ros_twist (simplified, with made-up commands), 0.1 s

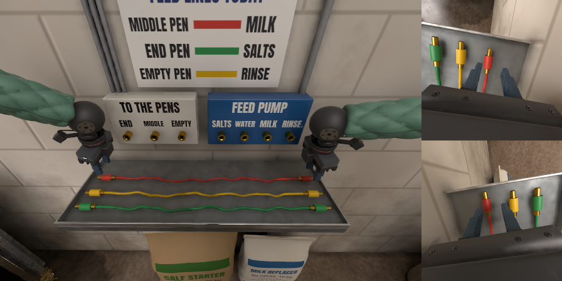R 592 -314 921, 15 -19 -97, -98 -12 -13, 39. L 580 402 924, 13 21 -97, 99 -3 13, 39. Camera 149 4 1357, 81 5 -59, 6 -100 0

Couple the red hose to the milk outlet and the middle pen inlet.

right_twist: {linear: {x: 0.022, y: 0.004, z: -0.031}, angular: {x: -0.03, y: 0.06, z: -0.11}}
right_gripper: {position: 0.039}
left_twist: {linear: {x: -0.002, y: 0.002, z: -0.039}, angular: {x: 0.00, y: 0.00, z: 0.00}}
left_gripper: {position: 0.039}
